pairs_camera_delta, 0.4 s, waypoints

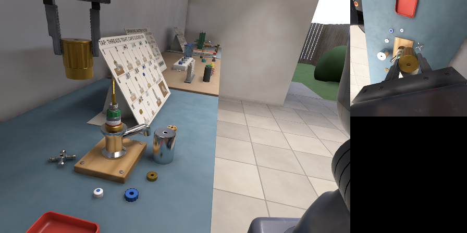R -167 -117 358, -10 90 42, -95 4 -32, 47. Camera 1194, 11 -90 -42

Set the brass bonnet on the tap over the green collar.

position x=+24 y=-24 z=+25 rotation rx=+1.7 ry=-15.4 rz=-7.2 grip=-10
